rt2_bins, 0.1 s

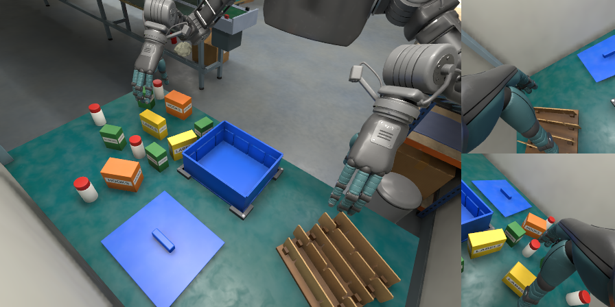R 447 -326 183, 1 3 -100, 99 15 2, 96, tips 15 -12 123, 21 106 124, 4 106 125, -13 107 122. L 565 253 268, 0 0 -100, -100 0 0, 96, tips 15 12 123, 21 -106 124, 4 -106 125, -13 -107 122. Base. Camera 922 167 630, -61 -27 -74, -48 87 8

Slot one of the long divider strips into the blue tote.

0 126 125 128 128 128 128 0 128 128 128 128 128 128 128 128 128 128 128 128 128 128 128 128 128 128 0 128 128 128 128 128 128 128 128 128 128 128 128 128 128 128
